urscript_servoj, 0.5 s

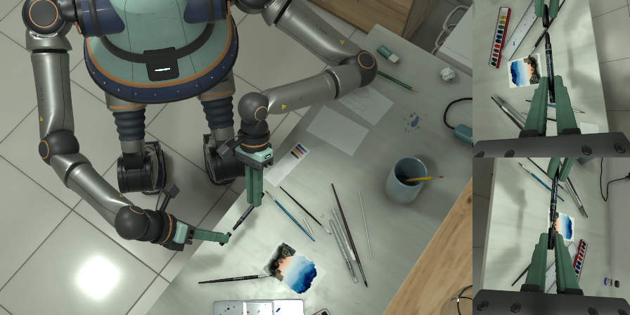R joints 60 6 -44 64 -100 74 -107, 549 79 117, 4 77 -64, 56 51 65, 10. L joints 62 49 -63 127 47 -88 -165, 471 167 119, 58 -8 -81, -67 -61 -42, 9. Torso joints 249. Camera 1041 60 1573, -42 5 -90, 15 99 -1
servoj([1.0401, 0.1103, -0.7633, 1.1176, -1.7413, 1.2935, -1.8745]) # right
rq_move(223) # right
servoj([1.0823, 0.8541, -1.1007, 2.2162, 0.8146, -1.5343, -2.8772]) # left
rq_move(226) # left
set_torso([0.249])

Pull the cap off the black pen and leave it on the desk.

servoj([1.0672, 0.1152, -0.7488, 1.0434, -1.7151, 1.3095, -1.9375]) # right
rq_move(255) # right
rq_move(255) # left
